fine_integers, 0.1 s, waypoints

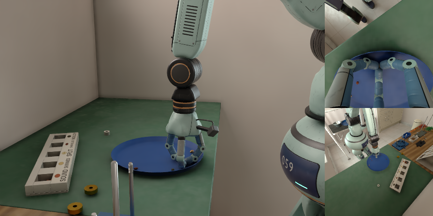R 316 -122 3, 0 0 -100, 99 10 0, 4, tips 0 -9 133, 10 6 133, -8 5 133. Base. Camera 523 631 363, -19 -95 -25, -98 20 0
31562,-12203,342,21005,23321,-38,373,0,-913,13252,952,555,13269,-824,463,13260,0,0,0

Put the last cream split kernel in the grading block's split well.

31571,-12188,1126,20931,23405,17,84,0,-941,13160,737,443,13079,-687,385,13078,-45,-10,0
